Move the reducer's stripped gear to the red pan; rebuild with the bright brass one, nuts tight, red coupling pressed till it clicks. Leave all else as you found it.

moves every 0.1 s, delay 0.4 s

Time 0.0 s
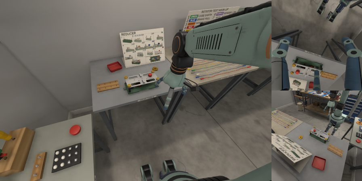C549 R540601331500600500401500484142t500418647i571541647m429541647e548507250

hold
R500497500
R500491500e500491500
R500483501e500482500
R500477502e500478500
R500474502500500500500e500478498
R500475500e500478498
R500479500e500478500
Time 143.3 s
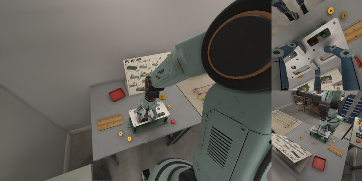C549 R514645329490599496427496568090t500436647i526515644m446536646e538514281

R526492514501484499500
R532492516500484499500t501524499m522470497
R536493517500485499500
R538495517501485499500
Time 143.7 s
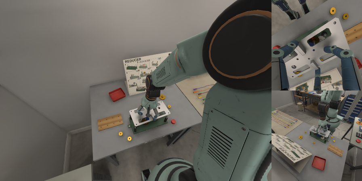C549 R517644330491599495423496563090t500436647i526515644m446536646e539514281

R538498515501485499500
R537499513500485499500
R537501513500485499500
R538503513500485499500
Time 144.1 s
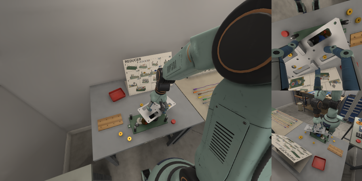C549 R533641338493600494408496540090t500437646i526515644m445536646e544514284

R538505512501485499500
R538507511501484499500m521469498
R538509510500484499500
R537510510500485499500
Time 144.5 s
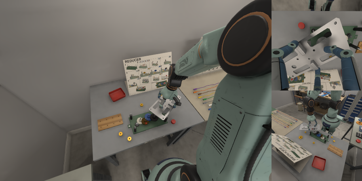C549 R548642343494600492402495520090t500437646i526515644m445536646e548516287

R537513509500485499500
R536516507500485499500
R535519505500485500500
R533522504500485500500
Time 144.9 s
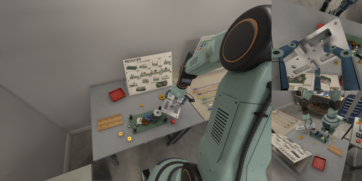C549 R567646349496600491400495494091t500437646i526515644m444535646e556521295

R530526501500485500500
R525529499500485500500
R517529497500485500500
R511528495500485499500
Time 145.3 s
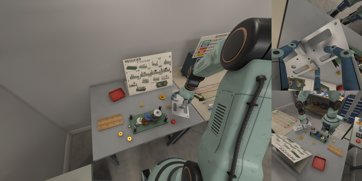C549 R582655351497599489405494471091t500437646i526515644m444535646e564528303

R505522496500491499500
R501515498500497500500t501517500m521479499
R500507500t500506500m506493501
Rt500499500i501501500m499500500
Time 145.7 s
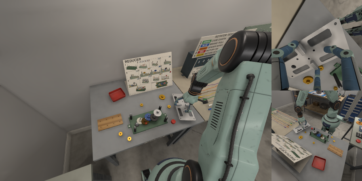C549 R590667350499599488413493452091t500437646i526515644m444535646e569534308

Rt500497500i503502500m496501500
Rt500495500i505503500m495501500
Rt500486499i526514502m485506500
Rt500486500i534519503m487505500
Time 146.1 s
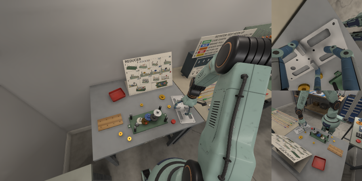C549 R591672349500599488416493447092t500436646i526515644m444537646e571538312

Rt500496500i529517501m492502500
Rt500503501m501498500
Ri506504499m505496501
Rt500502500m507496500
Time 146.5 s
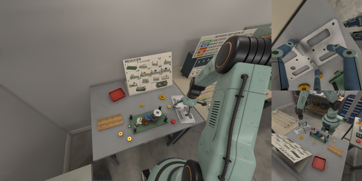C549 R591672349500599488415494447118t500425646i541523647m432541647e571538312

Rm505497500
hold
hold
R500492500t500505500i495497500m504497500
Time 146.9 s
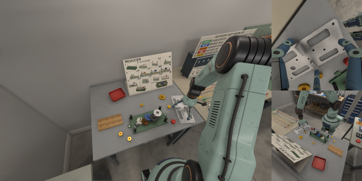C549 R591672349500599488415493447133t500426647i564537647m435538647e571538312

R499485500t500511500i490494500m510494500
R498484499501499500500t500511500i490494500
R497487499501498500500t500508500i490494500m509495500
R495488499t500505500i490494500m510494500
R492488499501498501500t500504500i490494500m510494500
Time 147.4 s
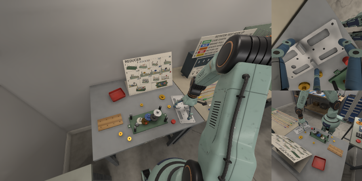C549 R591670349500599488415494447126t500429647i561536647m438536647e571537311

R490487498501498501500t500506500i490494500m510494500
R488487497501498500500t500508500i490494500m510494500
R487488497500498500500t500509500i490494500m510494500
R486488497500498500500t500508500i490494500m510494500
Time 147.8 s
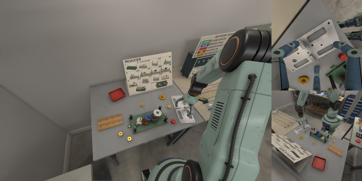C549 R589664349500599489417494445100t500439647i549528647m451528647e569533307

R485489497501498500500t500508500i489494500m511494500
R485490497501498501500t500512500i489494500m511494500
R484490497501498501500t500512500i489494500m511494500
R484490497500498500500t500512500i489494500m511494500
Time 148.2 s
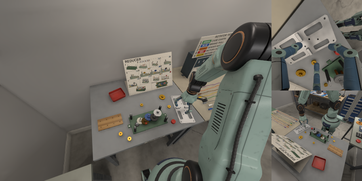C549 R584658348500600491418495442075t500449646i537521647m462522647e565528303

R484491497500498500500t500512500i495497500m507496500
R484492496501498501500t500512500i495497499m506497499
R484492496501498501500t500512500i497498500m504498500
R483493497501498500500t500501499i495497498m505497498
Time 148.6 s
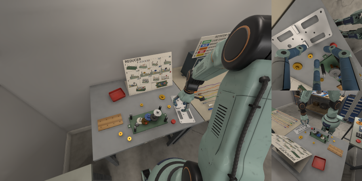C549 R576653346500600492420495440044t500464647i523513647m476514647e560523298

R482493497501498500500t500505497i489493495m511493495
R482494496500498501500t500503499i497498499m503498499
R483494497500498501500t500510498i493496497m507496497
R483495497501498500500t500513496i489494494m511493494
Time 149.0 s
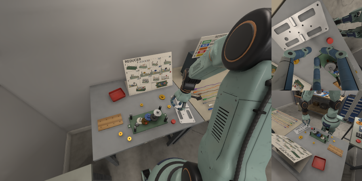C549 R570650345500600493422496437028t500477647i518511647m482511647e557521295

R482496496501498500500t500500502i505503503m495503503
R482497496501498500500t500495503i509505504m491505504
R481498496501498501500
R481499497501498501500
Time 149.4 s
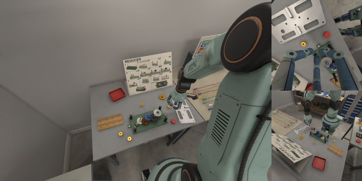C549 R562647344500600494424496435012t500483644i511506643m489506644e553519292

R482500497501498500500
R482501496500498500500
R482503496500498500500
R483504497501498501500
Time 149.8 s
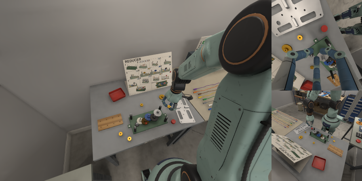C549 R553646342500600496426497432022t500481646i516509646m484509646e550517289

R485505497501498501500
R487506497501498500500
R488508498501498500500
R490508498501498500500
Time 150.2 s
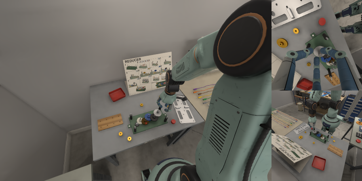C549 R545647340500600497429498430024t500480646i517510646m483510646e546516288

R492507498501498501500
R494507499
R497511500500499500500
R499515500t500505500i496498500m504498500
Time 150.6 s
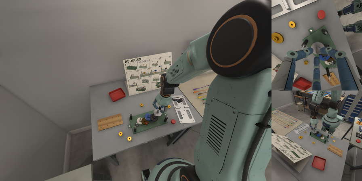C549 R540650339500600498431499428024t500480646i517510646m483510646e545517289

R500516500
R500514500t500505500m504498500
R500508500t500505500i496498500m504498500
Rt500505500i496498500m504498500
